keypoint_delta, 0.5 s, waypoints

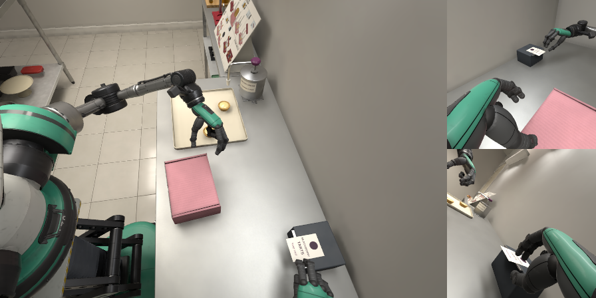R 213 650 73, 17 71 68, 17 -71 69, 26, tips 15 27 124, 23 68 125, 6 68 126, -10 40 66, -21 39 60. L -39 592 420, -13 84 -53, -95 4 30, 68, tips 15 -5 125, 24 -88 125, 7 -88 125, -10 -40 66, -21 -39 59. Base. Camera 740, 2 82 57, 100 -3 0

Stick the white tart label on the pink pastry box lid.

R501512538500503497502496503t500499500m500501500r500500500l500500499 L500500500496500501504500499t500500500i500500500m499500500r500500500l500500500 B500500500
